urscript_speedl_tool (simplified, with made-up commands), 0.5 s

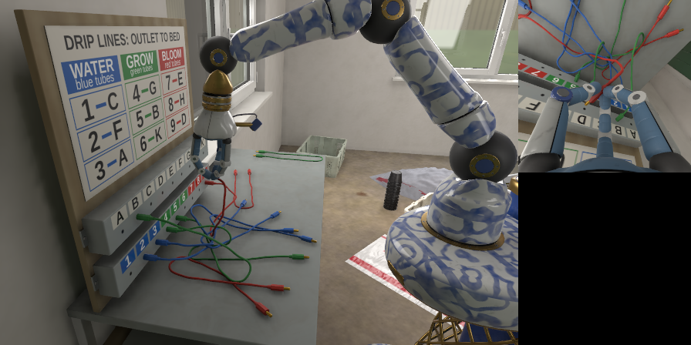R -102 302 682, -9 100 -1, -23 -3 -97, 4, tips 0 -14 146, 3 5 145, -8 6 144. Base. Camera 529, 0 40 92, 100 0 0

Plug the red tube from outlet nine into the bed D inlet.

speedl(in_tool([-0.101, 0.008, 0.086, 0.03, 0.02, -0.43]), a=5)
rq_move(236)
set_thumb([0.000, 0.000, 0.000])
set_index([0.000, 0.000, 0.000])
set_middle([0.000, 0.000, 0.000])
set_base([0.000, 0.000, 0.000])
